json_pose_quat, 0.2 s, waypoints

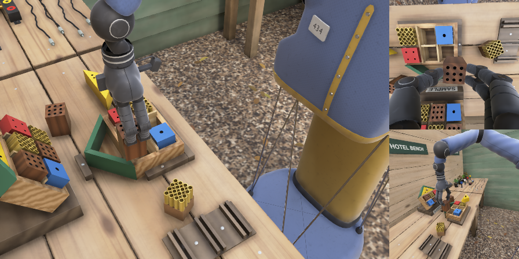R 676 -100 178, 1 1 -100, 13 99 1, 46, tips 0 -34 177, 15 34 178, -15 34 178. Camera 899 483 797, -39 -57 -72, -83 56 1
{"arm": {"position": [0.676, -0.100, 0.178], "rotation": [0.003, 0.065, 0.998, 0.005], "gripper": 0.046, "thumb": [0.000, -0.034, 0.177], "index": [0.015, 0.034, 0.178], "middle": [-0.015, 0.034, 0.178]}}

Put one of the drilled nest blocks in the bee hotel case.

{"arm": {"position": [0.645, -0.124, 0.174], "rotation": [0.001, 0.021, 1.000, 0.002], "gripper": 0.032, "thumb": [0.000, -0.021, 0.173], "index": [0.015, 0.024, 0.175], "middle": [-0.015, 0.024, 0.175]}}
